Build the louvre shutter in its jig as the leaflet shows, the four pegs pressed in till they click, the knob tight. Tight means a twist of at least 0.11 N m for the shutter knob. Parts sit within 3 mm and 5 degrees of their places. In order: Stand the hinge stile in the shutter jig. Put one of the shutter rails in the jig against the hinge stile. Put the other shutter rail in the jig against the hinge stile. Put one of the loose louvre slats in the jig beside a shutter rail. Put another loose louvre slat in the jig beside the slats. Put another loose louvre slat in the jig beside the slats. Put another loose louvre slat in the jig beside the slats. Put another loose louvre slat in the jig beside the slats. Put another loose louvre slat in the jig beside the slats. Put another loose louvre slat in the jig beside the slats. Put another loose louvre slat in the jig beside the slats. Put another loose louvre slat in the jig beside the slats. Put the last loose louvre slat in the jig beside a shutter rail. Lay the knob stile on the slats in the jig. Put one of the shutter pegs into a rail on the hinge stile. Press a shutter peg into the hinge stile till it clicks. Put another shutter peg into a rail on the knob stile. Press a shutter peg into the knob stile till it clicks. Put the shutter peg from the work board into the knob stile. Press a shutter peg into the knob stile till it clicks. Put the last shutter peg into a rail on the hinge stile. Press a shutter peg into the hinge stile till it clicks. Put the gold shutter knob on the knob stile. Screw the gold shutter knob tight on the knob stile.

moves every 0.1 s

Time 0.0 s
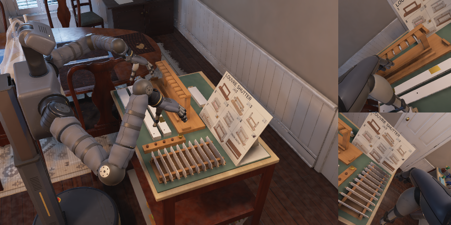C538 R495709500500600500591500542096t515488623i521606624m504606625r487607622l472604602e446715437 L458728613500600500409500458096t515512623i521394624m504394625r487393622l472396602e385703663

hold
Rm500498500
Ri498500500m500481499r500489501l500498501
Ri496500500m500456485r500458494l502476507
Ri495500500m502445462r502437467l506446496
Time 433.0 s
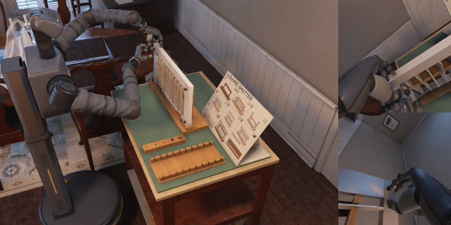C538 R469726679589502546457466584024t515527624i524567626m506566625r490540566l479539560e450741558 L473716673505600502409506460023t515477624i514422626m506457574r490460566l479461559e379681702

R517502502 Li502515498
R513502502 L501519503i502517498
R506502502 L503519504i502519497
R498502501i499500500 L503519504i502520497
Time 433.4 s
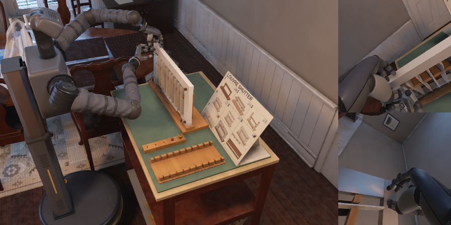C538 R469726678589502546458466584024t515527624i524567626m506566625r490540566l479539560e450741558 L474716674505600502409506460021t515477624i515425626m506457574r490460566l479461559e379681702

R491501500 L502519503i502519497
R485501499i500499500
R482501501
R485502502 Li500498502
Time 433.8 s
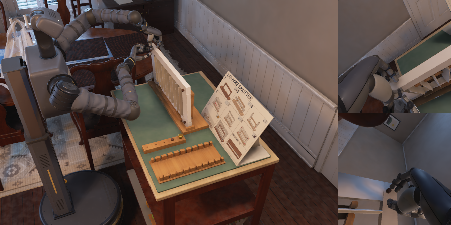C538 R461726678590502544459466585023t515528624i524566626m506566625r490540566l479539560e448743559 L474717674503600501409503459008t515477624i518451619m506457574r490460566l479461559e380682702

R493501501
Li498486506
Li498482506
Li497478507
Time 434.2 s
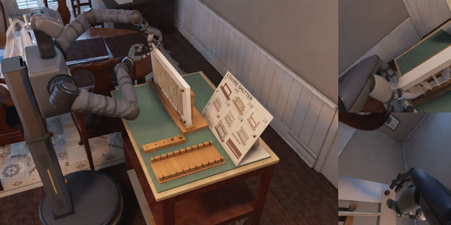C538 R460726678590502544459466585023t515528624i524566626m506566625r490540566l479539560e448744559 L474717674502600500409502459009t515477624i518448619m506456575r490460566l479461559e380682702

Li497475507
Li497475506
R502501501 Li497476505
Li498480503
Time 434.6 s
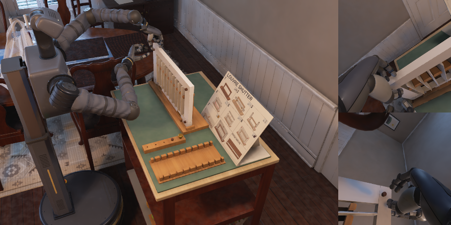C538 R459725677590502544459466585023t515528624i524566626m506566625r490540566l479539560e447744559 L474716674504600501409504460021t515477624i515426625m506456575r490460566l479461559e380681702

Li498484503
Li499489502
Li499491501
Li499493500
